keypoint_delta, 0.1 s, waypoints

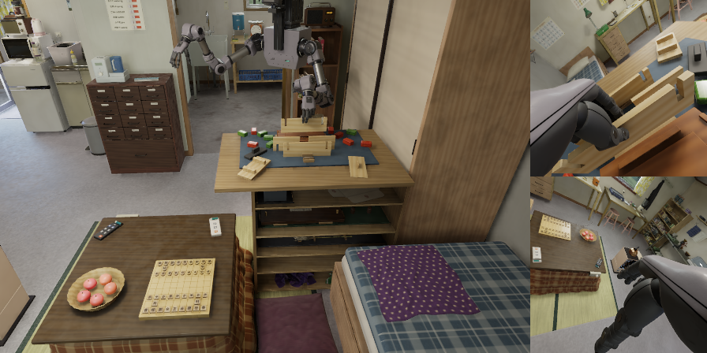R -538 523 2253, 0 100 0, -57 0 -82, 96, tips 15 -12 123, 26 105 124, 5 106 125, -16 106 122, -40 102 103. L 221 753 1846, -4 100 -1, 0 1 100, 6, tips 15 -34 124, 21 -56 126, 5 -55 125, -11 -40 60, -27 -37 55. Base. Camera 914, 0 52 85, 100 1 0

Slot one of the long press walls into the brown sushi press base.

R500500500 L500533523498500495498500508t503477492i499513495m500511495r500500500l500499500 B500500500
